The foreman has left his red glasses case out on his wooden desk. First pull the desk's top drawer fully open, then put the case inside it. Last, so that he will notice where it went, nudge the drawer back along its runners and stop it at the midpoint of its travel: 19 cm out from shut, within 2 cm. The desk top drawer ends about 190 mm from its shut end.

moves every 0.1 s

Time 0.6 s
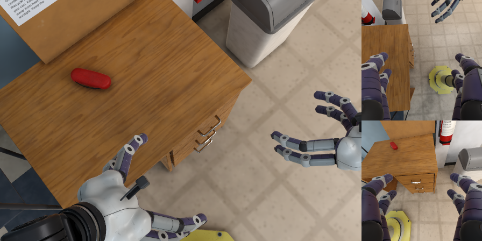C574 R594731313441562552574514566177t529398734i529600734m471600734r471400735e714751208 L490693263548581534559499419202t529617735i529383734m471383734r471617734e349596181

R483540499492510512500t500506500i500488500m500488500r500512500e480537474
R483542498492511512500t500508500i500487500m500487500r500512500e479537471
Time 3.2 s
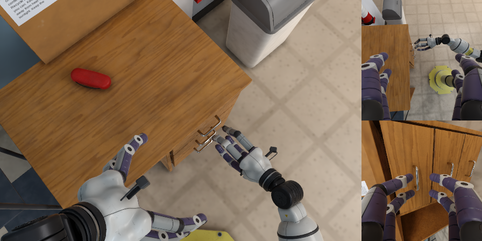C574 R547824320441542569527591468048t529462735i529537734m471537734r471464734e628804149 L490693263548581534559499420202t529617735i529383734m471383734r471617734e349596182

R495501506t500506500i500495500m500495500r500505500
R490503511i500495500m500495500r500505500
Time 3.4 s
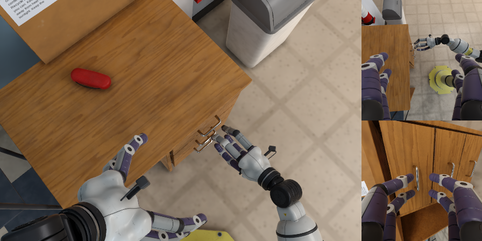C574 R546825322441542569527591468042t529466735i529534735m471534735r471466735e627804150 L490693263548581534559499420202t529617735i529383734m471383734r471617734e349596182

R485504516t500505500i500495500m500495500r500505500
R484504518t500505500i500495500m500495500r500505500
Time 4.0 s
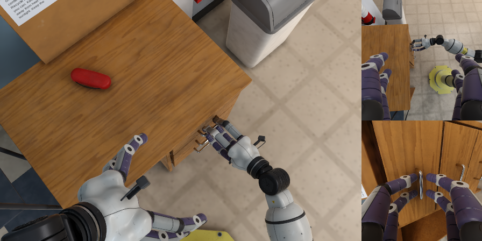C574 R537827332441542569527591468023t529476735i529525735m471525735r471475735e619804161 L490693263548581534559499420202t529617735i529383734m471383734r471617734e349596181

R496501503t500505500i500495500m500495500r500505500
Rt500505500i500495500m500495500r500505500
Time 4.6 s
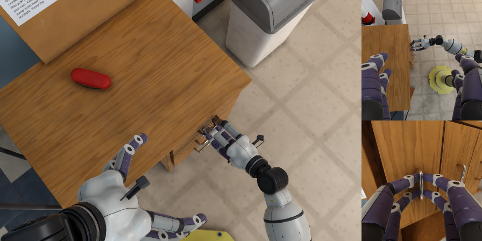C574 R536827333441542569528591468005t529485735i529516735m471516735r471484735e618804162 L490693263548581534559499420202t529617735i529383734m471383734r471617734e349596182

R500500500t500505500i500495500m500495500r500505500
Rt500500499i500495500m500495500r500505500
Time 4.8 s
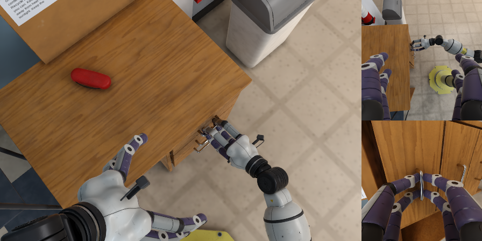C574 R536827333441542569528591468001t529487735i529514735m471514735r471486735e618804162 L490693263548581534559499420202t529617735i529383734m471383734r471617734e349596181

Ri500495500m500495500r500505500
Rt500510496i500489495m500489495r500511495
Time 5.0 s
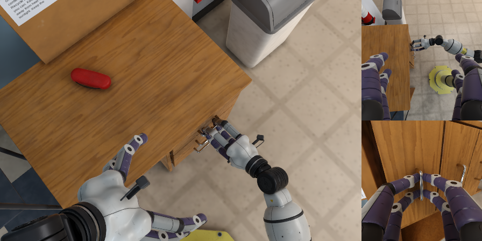C574 R536828333441542569528591468000t529485734i529512735m471512735r471488735e618804162 L490693263548581534559499420202t529617735i529383734m471383734r471617734e349596181

Rt500519492i500479489m500479489r500522488
Rt500525488i500470483m500470483r500532482
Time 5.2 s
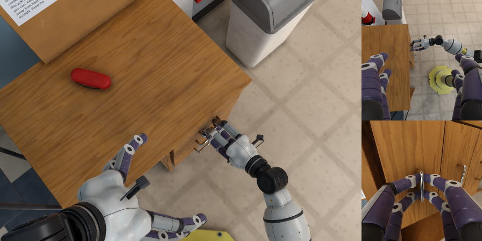C574 R536828333441542569528591468000t529495731i529505731m471508732r471494731e617804162 L490693263548581534559499420202t529617735i529383734m471383734r471617734e349596181

Rt500521490r500525486
Rm500469484r500527486
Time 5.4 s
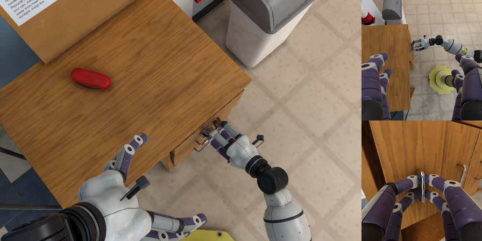C574 R536828333440542568528591468000t529497731i529504731m471511734r471493731e618804162 L490693263548581534559499420202t529617735i529383734m471383734r471617734e349596181

Rt500513494i500477488
Rt500516492i500473486
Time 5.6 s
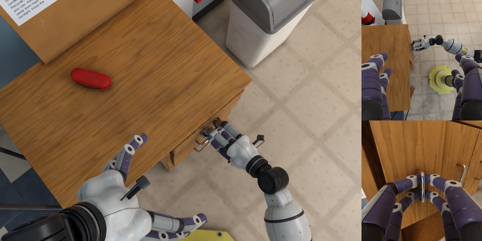C574 R536828333441542568528591468000t529495732i529507732m471511734r471492732e618804162 L490693263548581534559499420202t529617735i529383734m471383734r471617734e349596182

hold
Rt500517491
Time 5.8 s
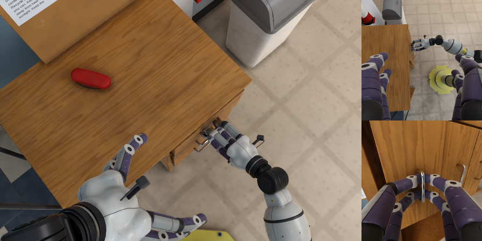C574 R536828333441542569528591468000t529495732i529508732m471511734r471492732e618804162 L490693263548581534559499420202t529617735i529383734m471383734r471617734e349596181

R500500500
R503500497
R506500493
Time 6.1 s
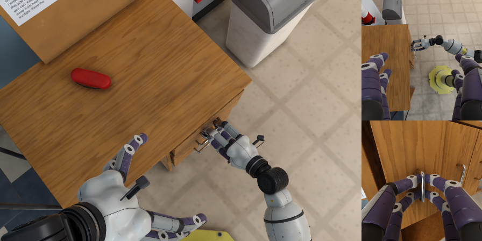C574 R536828332441542569528591468000t529497731i529505731m471511734r471493731e618804162 L490693263548581534559499420202t529617735i529383734m471383734r471617734e349596181

R510500489r500527486
R512500486m500468484
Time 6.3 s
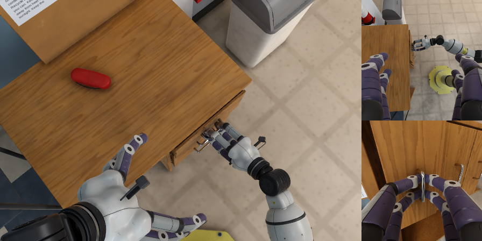C574 R538828330441542568528591468000t529495732i529507732m471511734r471492732e620804160 L490693263548581534559499419202t529617735i529383734m471383734r471617734e349596181

R517500481i500473485r500528486
R522499476
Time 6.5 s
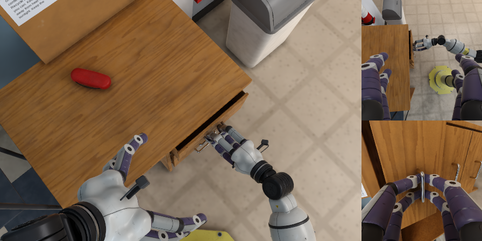C574 R541828327441543568528591468000t529497731i529505731m471511734r471492732e623804156 L490693263548581534559499419202t529617735i529383734m471383734r471617734e349596181

R528500468i500476487
R532499464
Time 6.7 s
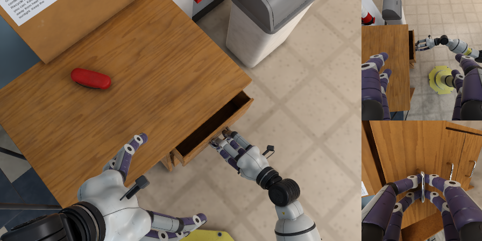C574 R547828320441543568528590468000t529495732i529506732m471511734r471492732e628804149 L490693263548581534559499419202t529617735i529383734m471383734r471617734e348596182

R534500462i500474486
R536500461t500514493
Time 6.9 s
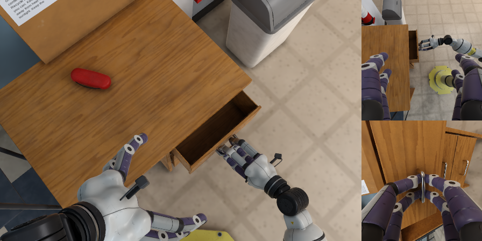C574 R554828312441543568528591468000t529496731i529506732m471511734r471493732e635803141 L490693263548581534559499419202t529617735i529383734m471383734r471617734e348596182

R536500460t500516492
R535500460e532485457
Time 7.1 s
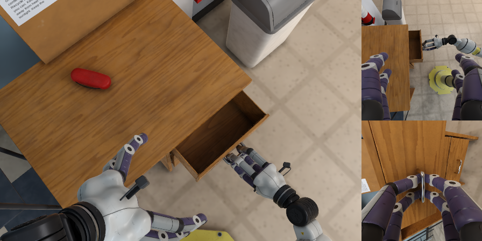C574 R562827303441543568528590468000t529496732i529505732m471511734r471492732e643800132 L490693263548581534559499419202t529617735i529383734m471383734r471617734e348596182

R535500460m500467483
R535500460t500516491i500474485
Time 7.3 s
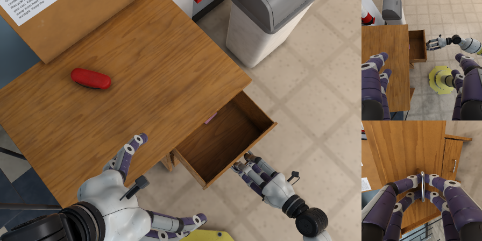C574 R569828294441543568528590468000t530495732i529507733m471511734r471492732e650796123 L490693263548581534559499419202t529617735i529383734m471383734r471617734e348596182

R535500461r500529485
R535500460
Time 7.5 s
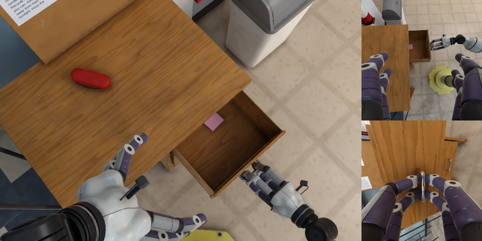C574 R576828286441543568528590468000t530497731i529505731m471511734r471493732e658791114 L490693263548581534559499419202t529617735i529383734m471383734r471617734e348596181

R535500462i500474486r500528486
R533500464
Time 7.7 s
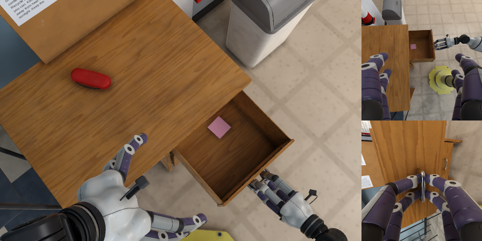C574 R584828277441543568528590468000t529496731i529505732m471511734r471492732e667784106 L490693263548581534559499419202t529617735i529383734m471383734r471617734e348596181

R529500468i500474486
R525500472
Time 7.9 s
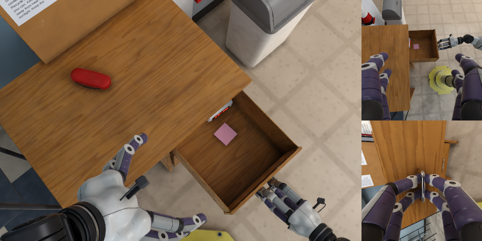C574 R590827270441542568528591468000t530495732i529507733m471511734r471492732e675777100 L490693263548581534559499419202t529617735i529383734m471383734r471617734e348596182

R519500479
R514500485
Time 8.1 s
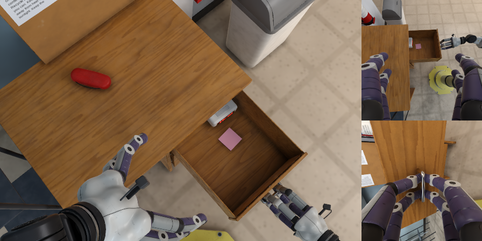C574 R595827265441542568528591468000t530497731i529505732m471512734r471493732e681772097 L490693263548581534559499419202t529617735i529383734m471383734r471617734e348596181

R509500489
R507501492
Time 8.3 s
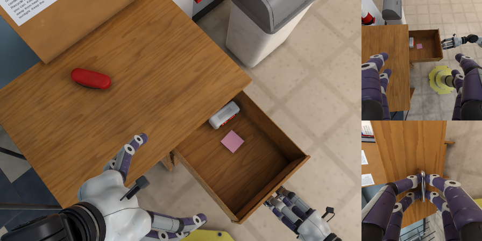C574 R596827262441542568528591468000t530497731i529505732m471511734r471493732e684769095 L490693263548581534559499419202t529617735i529383734m471383734r471617734e349596181

hold
R503500496
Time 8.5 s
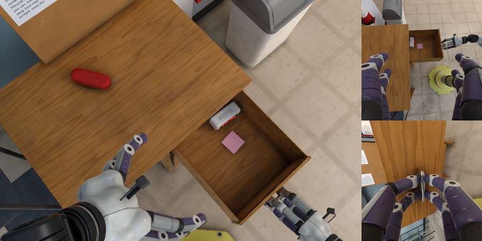C574 R597828262440542568527591468000t530496732i529504732m471511734r471493732e685768096 L490693263548581534559499420202t529617735i529383734m471383734r471617734e349596181

hold
hold
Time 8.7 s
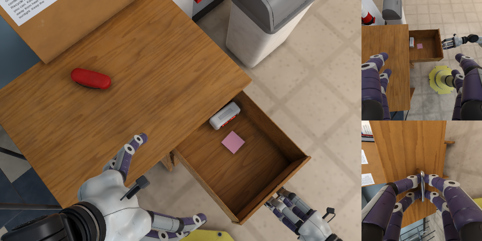C574 R597828262440542568528591468000t530497731i529504732m471511734r471493732e685768096 L490693263548581534559499420202t529617735i529383734m471383734r471617734e349596181

R504499495t500508496i500487493m500483492r500515493
R506499493t499500500i500499500m500499500r500501500
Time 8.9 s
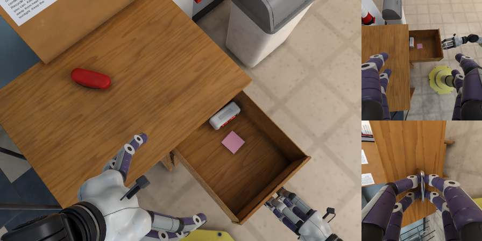C574 R597828262440542568528591468000t530496732i529505732m471512734r471492732e686768096 L490693263548581534559499420202t529617735i529383734m471383734r471617734e349596181

R508499490t500498500i500502500m500502500r500498500
R511497487t500497499i500503499m500504500r500496500
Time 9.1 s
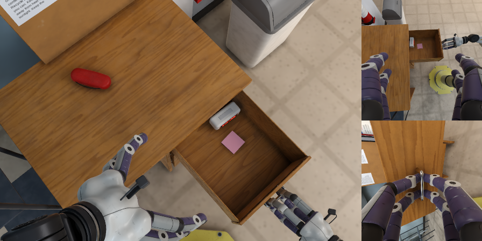C574 R598827260440542568528591468000t529489734i529511735m471514735r471488734e687766095 L490693263548581534559499419202t529617735i529383734m471383734r471617734e349596181

R516493483t500492499i500510499m500509500r500490500
R520486480501500499500t500479498i500522498m500522499r500478499
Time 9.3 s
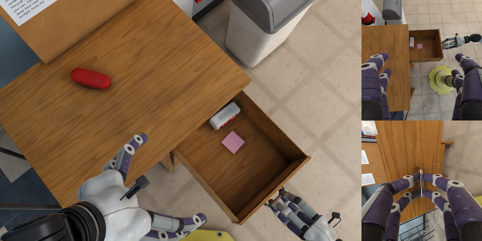C574 R602825257440542568528591468008t529483734i529517734m471520735r471482734e690763093 L490693263548581534559499419202t529617735i529383734m471383734r471617734e349596182

R517470486504495496500t500468497i500532497m500535498r500466498
R509453500507491493500t500463500i500540500m500537499r500460500
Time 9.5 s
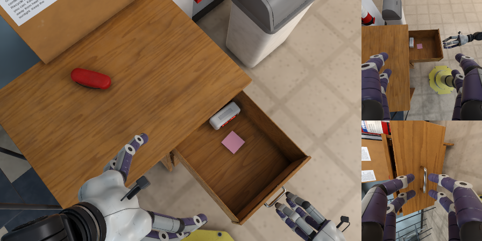C574 R605817254439542567533591473054t529459733i529539733m471542734r471460733e697755091 L491693263548581534559499419202t529617735i529383734m471383734r471617734e349596182

R500443511508487491500t500472501i500529501m500526500r500472501
R492441517509486491500t500486502m500513501 L500500500
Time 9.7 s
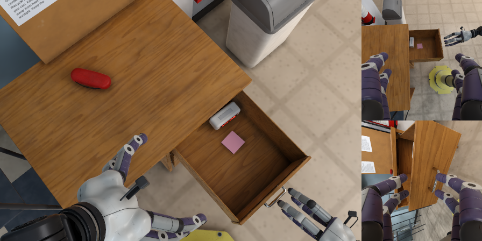C574 R605804257435543563542589482090t529442734i529558734m471558734r471441734e704750095 L490693263548581534559499420202t529617735i529383734m471383734r471617734e349596182

R483443524510486491500
R476448527511486491500e527507557
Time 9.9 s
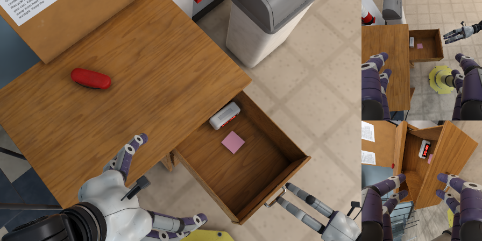C574 R602795260433544560548587490095t529439734i529560734m471561735r471440734e710751104 L490693263548581534559499420202t529617735i529383734m471383734r471617734e349596182

R474457526510488492500e527505561
R475467523508490494500
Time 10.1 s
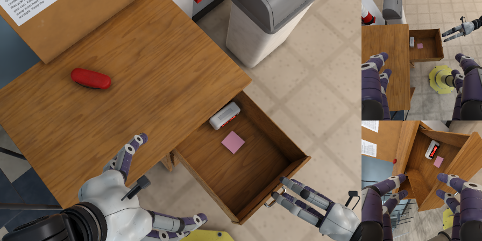C574 R595784267431545556556583503096t529439735i529560734m471561735r471439734e716753118 L490693263547581534560499420202t529617735i529383734m471383734r471617734e349595181

R476473522507491496500
R475475522507492496500e488529542 L499500499
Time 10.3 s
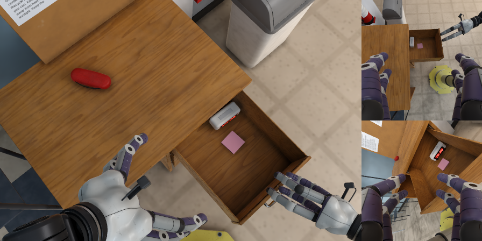C574 R590778272429545554559580511096t529439735i529560734m471561735r471439734e717756129 L490693263547581534559500420202t529617735i529383734m471383734r471617734e350595182

R474477523507493496500e468545537
R472478522507493496500e464545540
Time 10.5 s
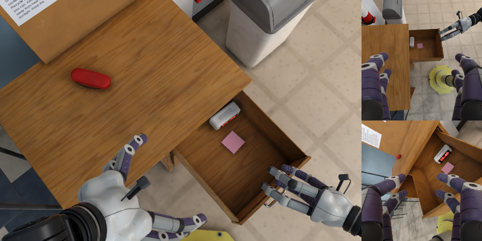C574 R583773276428545553561577518096t529439735i529561734m471561735r471439734e711766137 L490693263547581534560499420202t529617735i529383734m471383734r471617734e349595181

R471481522506493496500e476530548
R470482524506493496500e483519554 L501500501
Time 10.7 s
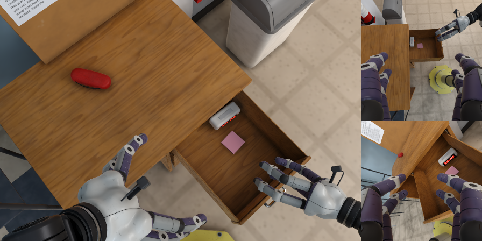C574 R577769282427546551563574525096t529439735i529561734m471561735r471439734e705773148 L490693263547581534560499420202t529617735i529383734m471383734r471617734e349596181

R470482524506493496500e485514555
R468483524507493495500
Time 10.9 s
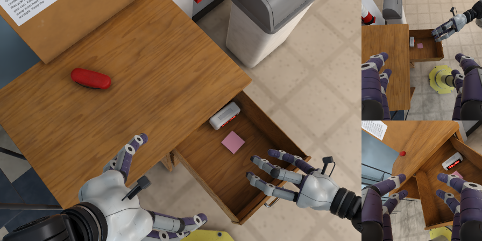C574 R570766287426546549565570531096t529439735i529561734m471561735r471439734e702776161 L490693263547581534560500420202t529617735i529383734m471383734r471617734e350595182

R466485525506494495500
R463484527507494496500 L499500500
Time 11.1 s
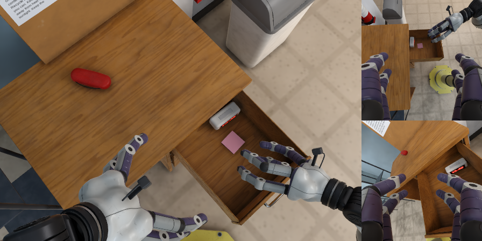C574 R562762293426547548566565538096t529439735i529561734m471561735r471439734e697779174 L490693263547581534560500420202t529617735i529383734m471383734r471617734e350595182

R460485529507493496500
R457485531507493495500
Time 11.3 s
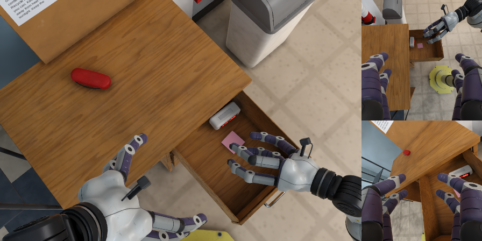C574 R553759299425547546566560545096t529439735i529561734m471561735r471439734e691780187 L490693263547581534560500420202t529617735i529383734m471383734r471617734e350595182

R452486534508493494500
R448487534508493495500e456499560
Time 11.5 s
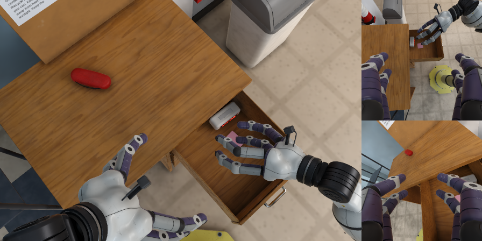C574 R542756307425549545566554552096t529439735i529561734m471561735r471439734e683780202 L490693263547581534560500420202t529617735i529383734m471383734r471617734e350595181

R447488534508493495500e454497555
R448490534508493495500e456493551
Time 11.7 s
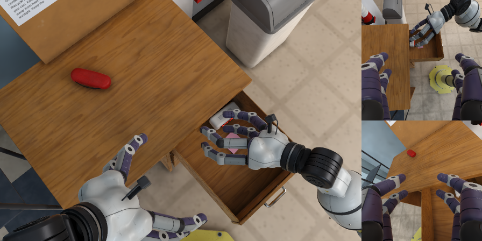C574 R533754312425550543565549557096t529439735i529561734m471561735r471439734e673779216 L490693263547581534560500420202t529617735i529383734m471383734r471617734e350595181

R447492534508494496500e457491546
R446493534508495496500e455489542
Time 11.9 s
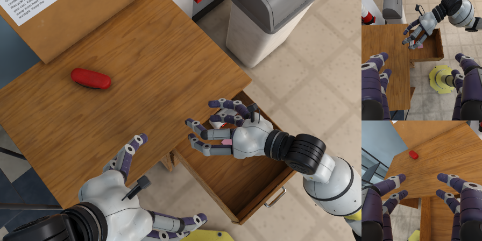C574 R518752322424550542563542565096t529439735i529561734m471561735r471439734e664777227 L490693263547581534560500420202t529617735i529383734m471383734r471617734e350595181

R445494533508495496500e454487538
R445496532508495496500e456486534
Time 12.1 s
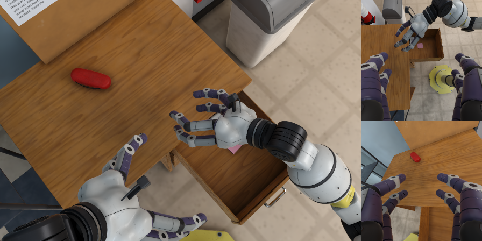C574 R506751329424551541562535570096t529439735i529561734m471561735r471439734e654773236 L490693263547581534560500420202t529617735i529383734m471383734r471617734e350595181

R444499532508496496500e455486531
R445500531508496497500e456485527
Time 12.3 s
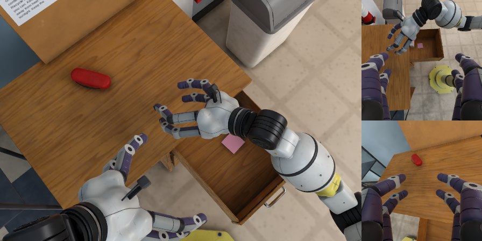C574 R494751336425552540560529575096t529439735i529561734m471561735r471439734e644769245 L490693263547581534560500420202t529617735i529383734m471383734r471617734e350595181

R445500530508496497500e456485523
R445502530507497497500e455484520
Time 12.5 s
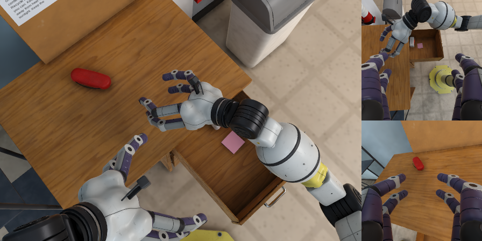C574 R482751343424552539557523579096t529439735i529561734m471561735r471439734e634764251 L490693263547581534560500420202t529617735i529383734m471383734r471617734e349595181

R443504529507497498500e453483518
R443506529508498498500e454483515
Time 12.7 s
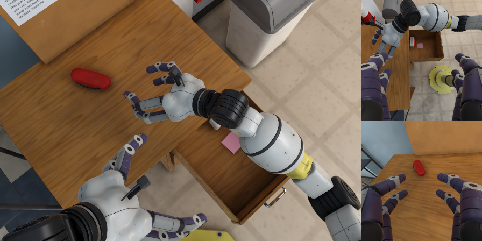C574 R469752350424553539555518582096t529439735i529561734m471561735r471439734e623759256 L490693263547581534560500420202t529617735i529383734m471383734r471617734e350595181

R444507527508498498500e454482512
R443508526507498498500e452481509
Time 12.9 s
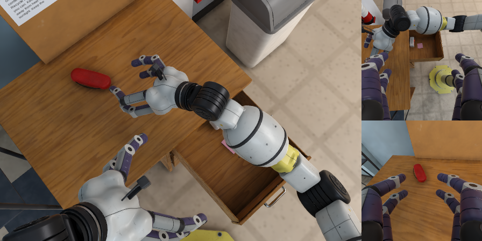C574 R456753356424553539552513584096t529439735i529561734m471561735r471439734e613754260 L490693263547581534560500420202t529617735i529383734m471383734r471617734e349595181

R443510525507499499500e450481506
R443513523507500499500e450480503
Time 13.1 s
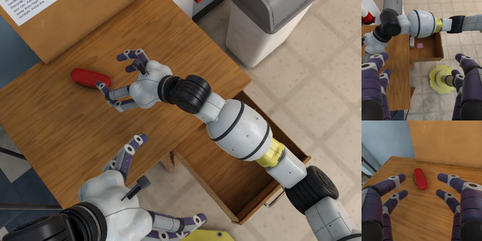C574 R443756362424552539550509586096t529439735i529561734m471561735r471439734e602748263 L490693263547581534560500420202t529617735i529383734m471383734r471617734e350595181

R445514521507500499500e450480500
R449514518506500499500e454477500
